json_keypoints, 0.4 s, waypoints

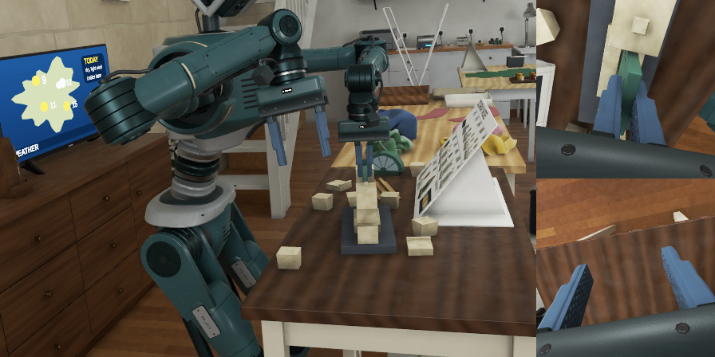R 303 -364 289, 19 -19 -96, -98 -1 -19, 66. L 359 15 159, 0 0 -100, -99 -13 0, 9. Base. Camera 522 -1350 522, -27 93 -26, 96 26 -7
{"right": {"points": [281.3, -341.6, 404.8, 345.5, -363.7, 297.1, 261.4, -364.7, 281.1]}, "left": {"points": [358.8, 14.6, 278.9, 344.4, 13.3, 158.9, 373.2, 17.0, 158.9]}, "base": [0.0, 0.0, 0.000]}

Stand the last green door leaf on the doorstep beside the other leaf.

{"right": {"points": [281.1, -341.6, 404.7, 345.4, -363.8, 296.9, 261.3, -364.7, 281.0]}, "left": {"points": [358.8, 14.9, 245.6, 349.2, 14.1, 125.5, 369.1, 16.6, 125.6]}}
